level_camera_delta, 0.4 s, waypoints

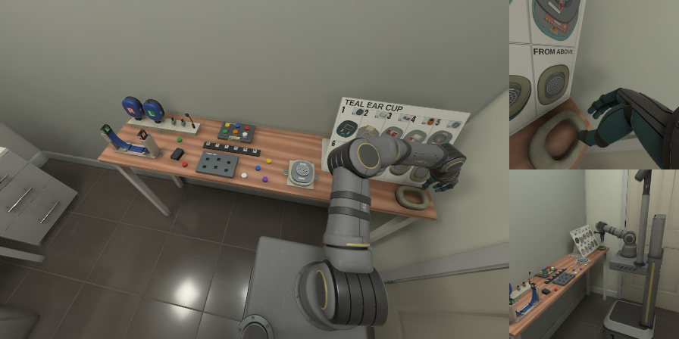R 627 623 336, -1 100 0, 100 1 -3, 31, tips 12 18 104, 20 61 105, 5 61 105. Base. Camera 1476, 0 83 55, 100 0 0

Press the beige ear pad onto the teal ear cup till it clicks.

R511501497500502499501t500500500i500500500m500500499 B500501500
